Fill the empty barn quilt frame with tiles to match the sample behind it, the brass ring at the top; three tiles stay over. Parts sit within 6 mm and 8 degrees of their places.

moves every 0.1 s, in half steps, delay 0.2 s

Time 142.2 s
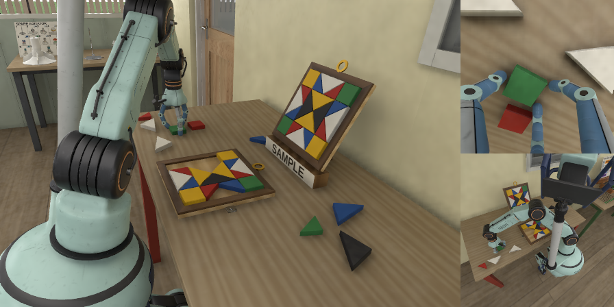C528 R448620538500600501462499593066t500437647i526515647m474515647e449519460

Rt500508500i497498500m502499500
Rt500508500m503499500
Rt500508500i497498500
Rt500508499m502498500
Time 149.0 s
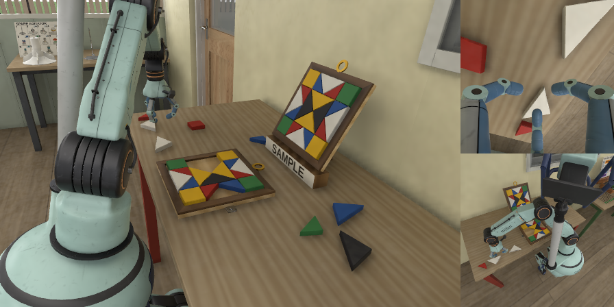C528 R432612534501600499403500474049t500467634i528516634m472516634e443512454

R469516520
hold
hold
hold
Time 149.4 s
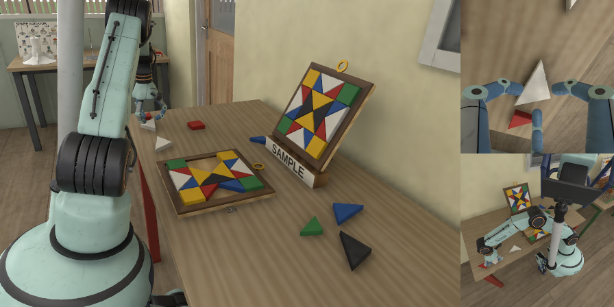C528 R422616541501600500403501476049t500467634i528516634m472516634e436520463

R497516503
R494532503499502501500
R496534501
R500524500
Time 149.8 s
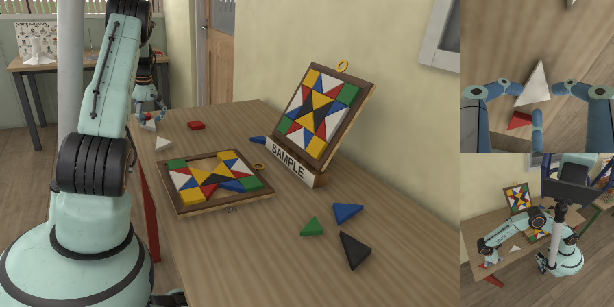C528 R421618542500600500403500476049t500467634i528516634m472516634e436520463

R501514499
hold
hold
hold
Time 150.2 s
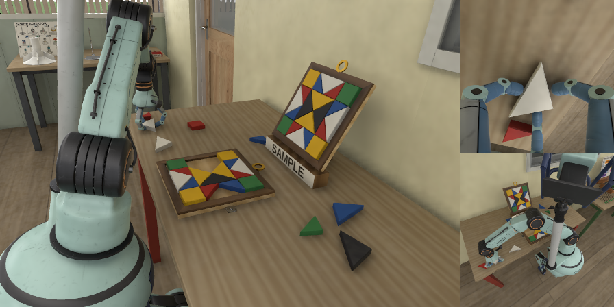C528 R421623542500600500403500477049t500467634i528516634m472516634e435523465

Rt500505499i496498499m504498499
hold
Rm504498499
Rt500497500m501500499
Rt500499500i496498498m504498498
Rt500502499i493496497m507496497
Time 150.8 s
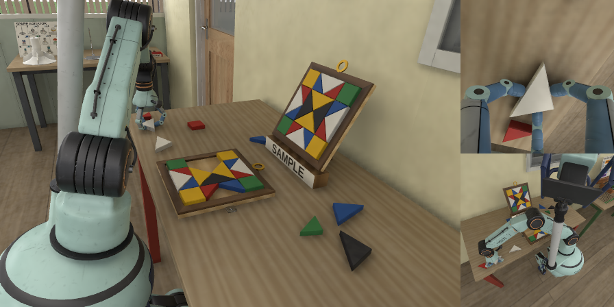C528 R421623542500600500403500477043t500471633i526515633m474515633e435523465

Rt500506498i492495496m508495496
Rt500506497i494496497
Rm505496497
hold
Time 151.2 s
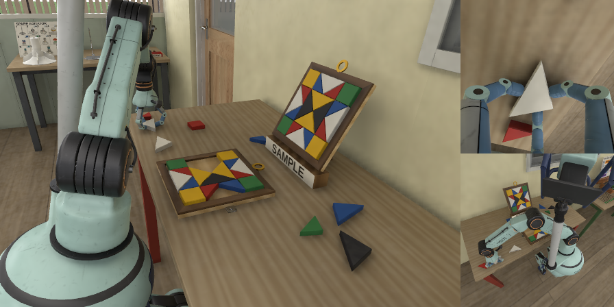C528 R421623542500600500403500477040t500469633i523514632m476514632e435523465

Ri495496497
R500486500i495495497m505495497
R500458500501500501500
R506448489501504501500
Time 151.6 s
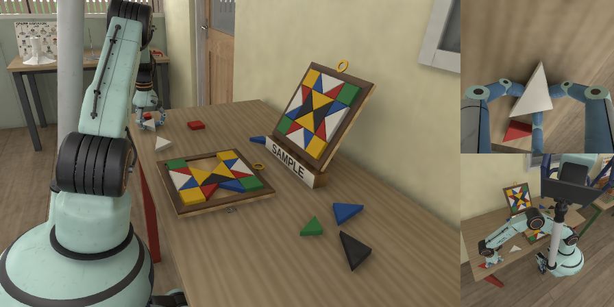C528 R421623542500600500403500477040t500470633i523514632m476514632e435523465

R520458468500510500500
R537470442500520500500
R554476416500530500500
R564480401500534500500
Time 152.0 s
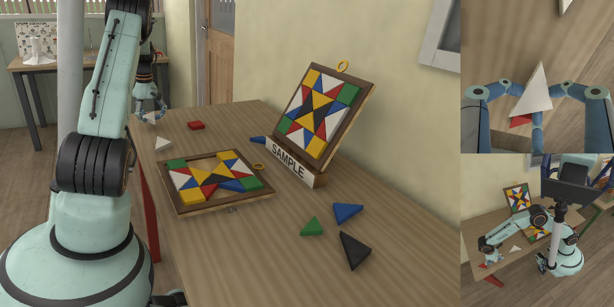C528 R423614538500600501402500480040t500469633i523513632m476514632e437517460

R566490397497536500500
R567498393497538500500m504494498
R567500393497538500500
R567500393497538500500
